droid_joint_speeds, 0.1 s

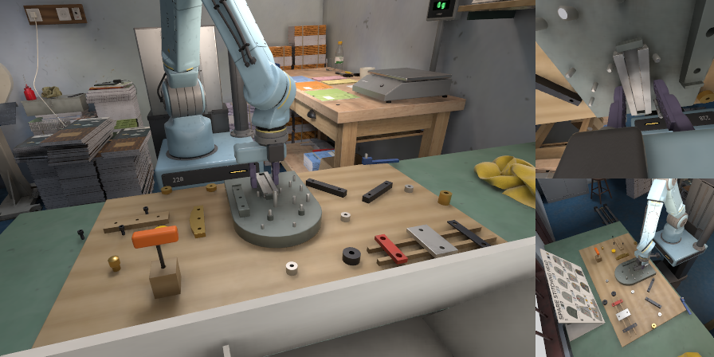R joints -9 31 20 121 -29 36 35, 445 179 55, 0 0 -100, 0 -100 0, 37. Torso joints 506. Camera 1021 46 349, -88 19 -44, 23 97 -4

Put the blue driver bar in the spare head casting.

[-0.20, -0.21, -0.01, -0.09, 0.18, 0.31, 0.30, 0.49, 0.000]
